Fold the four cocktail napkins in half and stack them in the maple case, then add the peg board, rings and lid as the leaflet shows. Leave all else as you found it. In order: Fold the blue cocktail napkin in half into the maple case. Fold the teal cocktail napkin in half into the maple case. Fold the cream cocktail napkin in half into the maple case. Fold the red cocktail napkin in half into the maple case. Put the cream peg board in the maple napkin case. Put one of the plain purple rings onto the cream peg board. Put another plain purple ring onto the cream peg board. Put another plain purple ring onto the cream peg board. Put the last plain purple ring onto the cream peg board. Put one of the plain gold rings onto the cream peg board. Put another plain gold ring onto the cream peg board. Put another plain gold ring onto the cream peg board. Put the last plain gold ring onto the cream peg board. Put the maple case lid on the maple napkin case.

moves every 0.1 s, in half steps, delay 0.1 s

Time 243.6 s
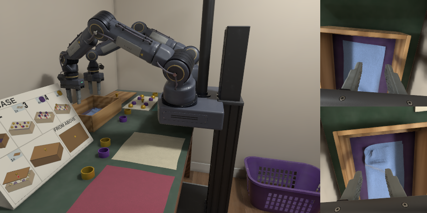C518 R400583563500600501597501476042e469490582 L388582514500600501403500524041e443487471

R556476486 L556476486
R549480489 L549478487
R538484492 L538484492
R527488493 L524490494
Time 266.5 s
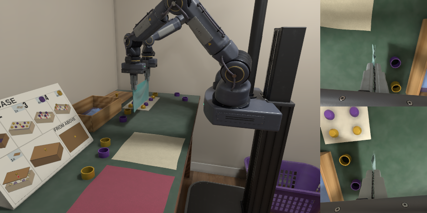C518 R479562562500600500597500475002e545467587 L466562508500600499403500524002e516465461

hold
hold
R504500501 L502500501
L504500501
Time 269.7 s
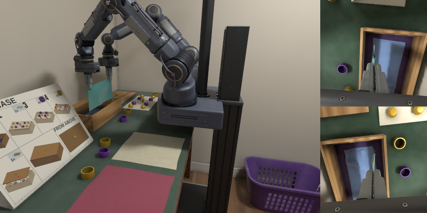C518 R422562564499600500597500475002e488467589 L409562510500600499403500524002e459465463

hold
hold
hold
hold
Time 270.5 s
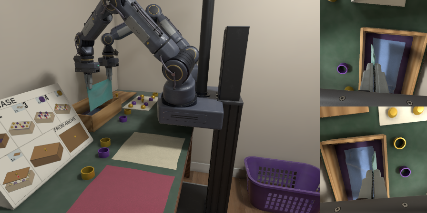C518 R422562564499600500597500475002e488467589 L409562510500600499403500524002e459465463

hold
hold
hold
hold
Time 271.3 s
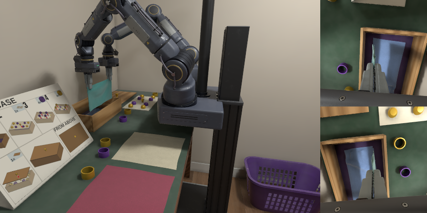C518 R422562564499600500597500475002e488467589 L409562510500600499403500524002e459465463

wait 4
R502506499 L502504499
R502514499 L502512499
R505524497 L505524497
R505530497 L505530497
R507534498 L505534495
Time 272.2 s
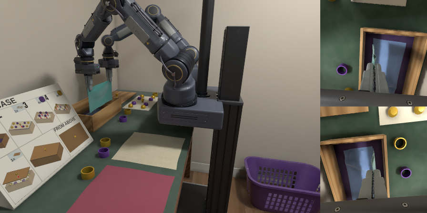C518 R422565564499600500597500475002e487468589 L409565510500600499403500524002e458466463

R505534497 L505534497502502501500
R507534496 L507534496
R507534496 L507534496
R509536496 L509534498
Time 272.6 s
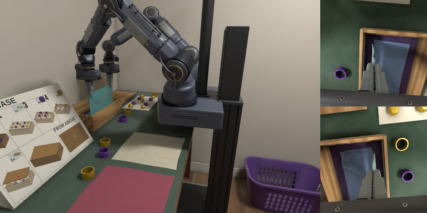C518 R423572563500600500597500475002e484470589 L410572509500600500403500525002e456468464

R509534498 L509534498
R506534500 L507534498
R504532499 L502534499
R496530501 L495530503
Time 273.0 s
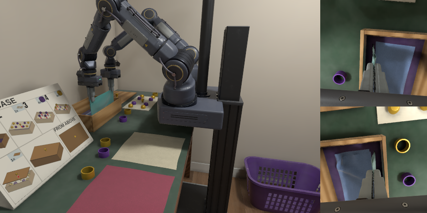C518 R425579563500600500597500475002e482473589 L411579509500600500403500525002e454471465

R484526504 L484526504
R478524506 L478524504
R473522507 L474522505
R473520507 L473520507
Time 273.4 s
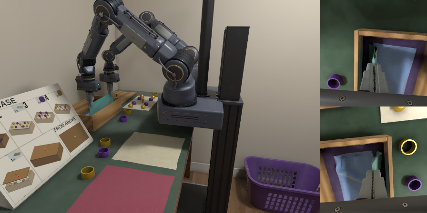C518 R422585563500600500597500475002e478477588 L409585510500600500403500525002e450475467

R473520507 L473520507
R475520508 L473520507
R475522508 L475522508
R476522506 L476522506
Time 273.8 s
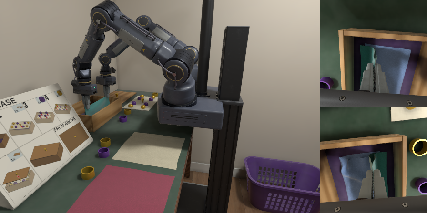C518 R416590565500600500597500475002e474483588 L403590511500600500403500525002e447481469

R476524506 L476524506
R476524506 L476524506
R478524506 L478524506
R478524506 L478524506
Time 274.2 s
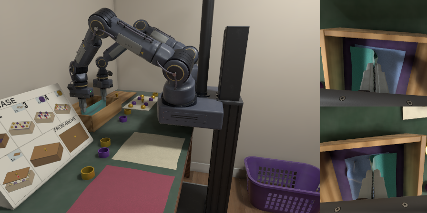C518 R410595566500600500597500475002e470489587 L397595512500600500403500525002e443487471

R479526507 L479526507
R479526507 L480526505
R480526505 L478526504
R480526505 L478526504
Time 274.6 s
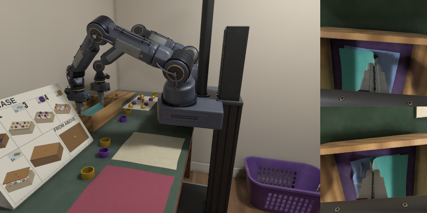C518 R406601567500600500597500476002e467496587 L392601514500600500403500525002e440494473

R478526504 L480526505
R478526506 L479526507
R478526506 L478524506
R480520505 L480520505
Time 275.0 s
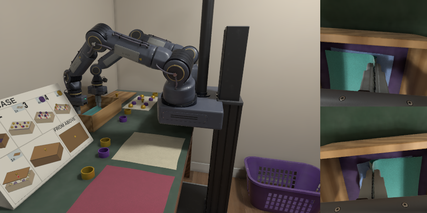C518 R401606569500600500597500475002e464503585 L388606515500600500403500525002e438501476

R482514503 L482514503
R484508504 L484508504
R489504503 L489504503
hold
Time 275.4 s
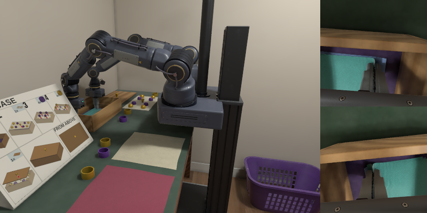C518 R397610570500600500597500475002e462509584 L383610516500600500403500525002e437507477

L500500500
hold
hold
R500498500501500498500 L500498500
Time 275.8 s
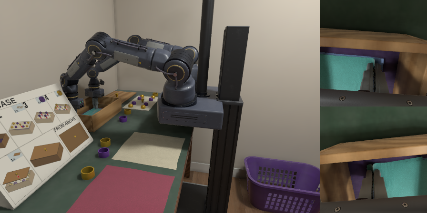C518 R396610570499600500597500475002e462510584 L383610516500600500403500525002e437508478

R498498501
R493498502 L499498502
R491498504 L499498502
R489498503 L498496501
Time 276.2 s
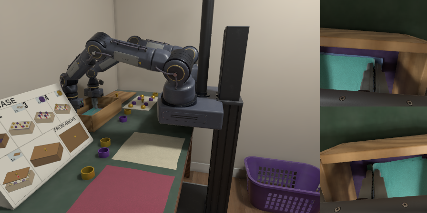C518 R395610570501600500597499475002e461511583 L382610516500600500403500525002e436508478

R489496501
R493496502 L500498500498500499500
R498498501502500501500
hold
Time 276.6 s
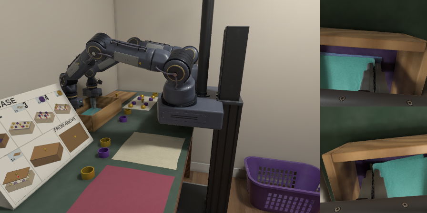C518 R392610571500600500597500475002e461513582 L382610517500600500403500525002e436509479

hold
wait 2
R507492498 L504492499
R513484497 L509484496
R522472496 L514472496502498501500
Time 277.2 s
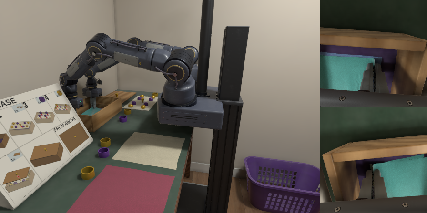C518 R393609571500600501597500475002e461513582 L382610516500600499403500525002e437509479

R531464494498500499500 L518462495
R536460491 L524458494
R536460491 L527460493
R533460493 L529462492
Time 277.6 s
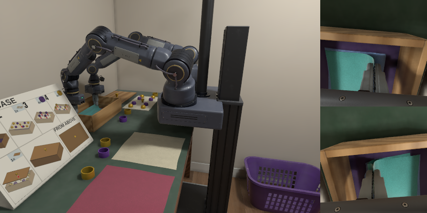C518 R398603570500600500597500476002e463504584 L385603516500600500403500524002e438501476

R531462492 L530462490
R533462493 L532462490
R535462493500500500500 L534462491
R533462493 L533462493
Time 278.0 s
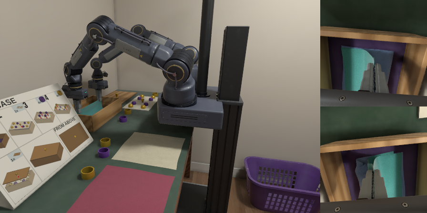C518 R404596568500600500597500476002e467494586 L391596514500600500403500524002e441492473

R534462491 L534462491
R536464491 L536464489
R538466492 L538466490
R540470490 L538470490
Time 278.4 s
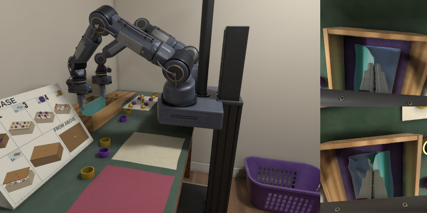C518 R411588566500600500597500476002e472485587 L398588512500600500403500524002e445483470

R542474491 L540474490
R544476490 L543476489
R544478490 L544478490
R540480490 L543480489
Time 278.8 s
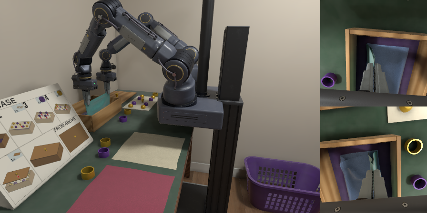C518 R419583564500600500597500475002e478477588 L406583510500600500403500524002e450475467

R536484491 L536484489
R527490493 L525490492
R520494495 L518494495
hold
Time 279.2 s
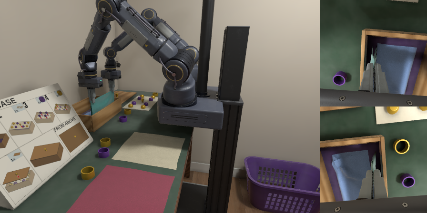C518 R426580562500600500597500476002e482472588 L413580508500600500403500524002e454470465

L504498499
R502498501
hold
hold
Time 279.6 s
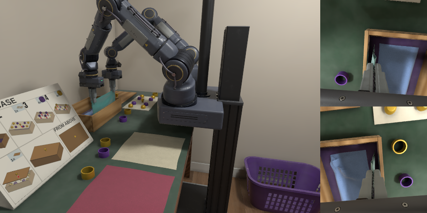C518 R427579562500600500597500476002e483472588 L414580508500600500403500524002e455470465

L502498499
hold
hold
hold
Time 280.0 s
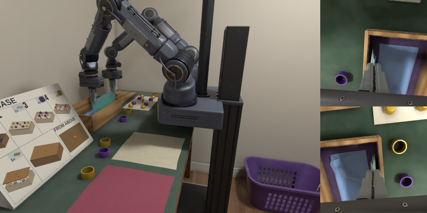C518 R427579562500600500597500476002e483472588 L414580508500600500403500524002e455470465

hold
hold
hold
hold
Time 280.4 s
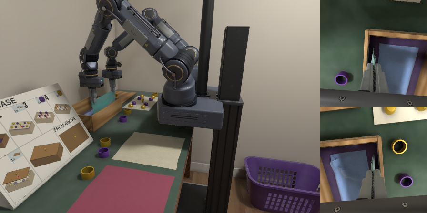C518 R427579562500600500597500476002e483472588 L414580508500600500403500524002e455470465

hold
hold
R502506499 L502504499
R501512498 L501512498
R494518498 L496518499500502500500
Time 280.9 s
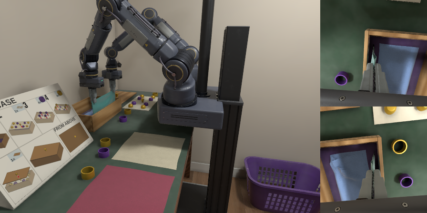C518 R427580562500600500597499476002e482472588 L414580508500600500403500524002e455470465

R487520501 L487520503
R480518505 L480518505
R473516507499500502500 L473516507
R471514507 L471514507
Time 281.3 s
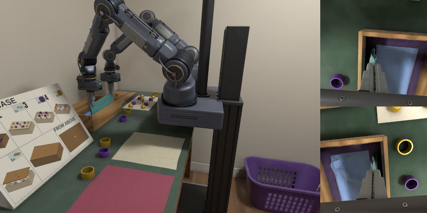C518 R424584563501600500597499476002e479475588 L410584509500600500403500525002e452473466

R474514505 L473514507
R473514507 L473516507
R473516507 L473516507499500502500
R473518507 L473518507
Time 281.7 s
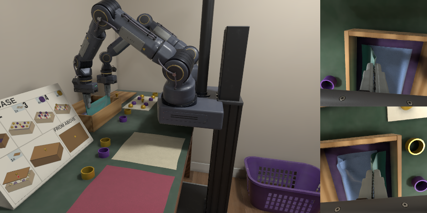C518 R417588564500600499597500476002e476480588 L404588510500600500403500525002e448478468

R473518507502500501500 L473518507
R473518507 L473518507
R474518505 L473518507
R476520506 L476520506
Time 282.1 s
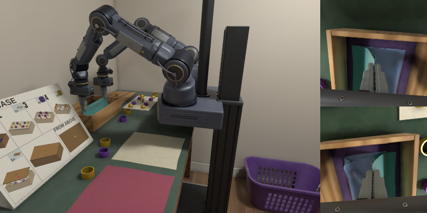C518 R411592565500600500597500476002e472486587 L398592512500600500403500525002e445484470

R478522506 L478520506
R478522506 L478520506
R478522506 L478522506
R476522506 L478522506
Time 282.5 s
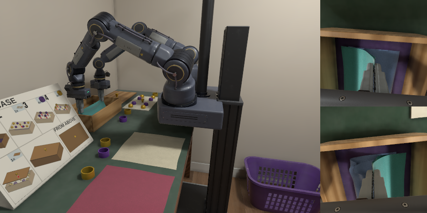C518 R406596567500600500597500476002e468492586 L393596513500600500403500525002e442490472

R478522506 L478522506
R480524505 L479524507
R480524505 L480526505
R480524505 L480526505
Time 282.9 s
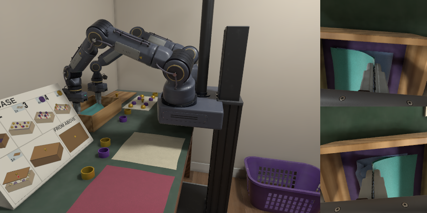C518 R401601568500600500597500476002e465498585 L388601515500600500403500525002e439496475

R480522505 L480526505
R484518504 L484524506
R486514504 L487520503
R491508504 L491514502
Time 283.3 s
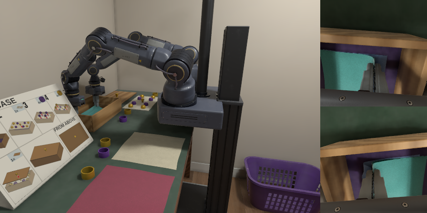C518 R397606569500600500597500476002e463505584 L384607516500600500403500525002e437504477

R494504500 L496508501
R498502499 L498502501
hold
hold
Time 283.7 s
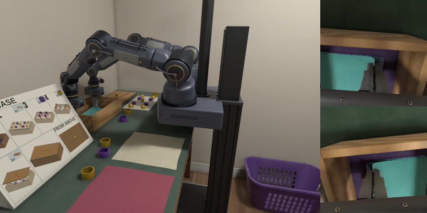C518 R396607569500600500597500476002e462507583 L383609516500600500403500525002e437507478

hold
R499498502500500500510 L500498500500500500510
R498498501500500500520 L496498501500500500520
R493498502 L493498502
R491496502 L491498502
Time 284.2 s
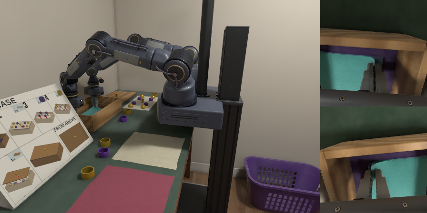C518 R395607570500600500597500476015e462508583 L382609516500600500403500525002e437507478

R493496502 L493496502
R496494501 L496494501
R498488501 L498488501
R498480499 L498480501
